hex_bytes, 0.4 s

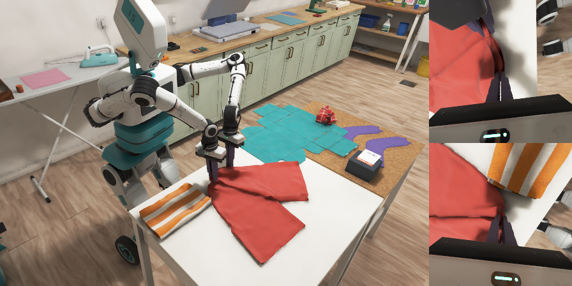R 24 906 986, 11 99 -3, -85 11 52, 9. L 102 910 1084, 4 99 -14, -70 13 70, 4. Base. Camera 1099, 2 59 81, 100 -3 0

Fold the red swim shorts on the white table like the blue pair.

81275768D800800800F6481874D68F800800800FFF800800800
